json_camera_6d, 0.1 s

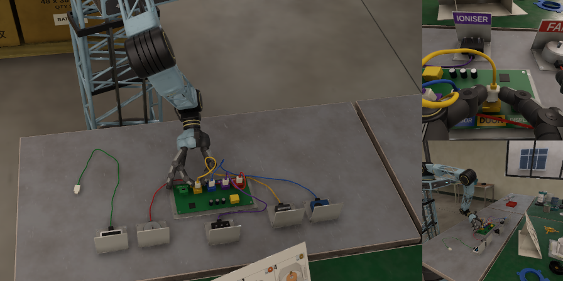R -47 133 1917, 11 97 -22, -99 8 -13, 12, tips 0 -19 175, 30 95 176, 0 17 177, -30 96 176. Camera 1569, 4 -67 -74
{"arm": {"position": [-0.047, 0.133, 1.917], "rotation": [0.108, -0.233, -0.967, -0.989, 0.079, -0.129], "gripper": 0.012, "thumb": [0.000, -0.019, 0.175], "index": [0.030, 0.095, 0.176], "middle": [0.000, 0.017, 0.177], "ring": [-0.030, 0.096, 0.176]}}

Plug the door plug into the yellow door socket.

{"arm": {"position": [-0.047, 0.135, 1.921], "rotation": [0.109, -0.228, -0.968, -0.988, 0.079, -0.130], "gripper": 0.000, "thumb": [0.000, 0.002, 0.165], "index": [0.030, 0.096, 0.176], "middle": [0.000, -0.015, 0.161], "ring": [-0.030, 0.095, 0.176]}}
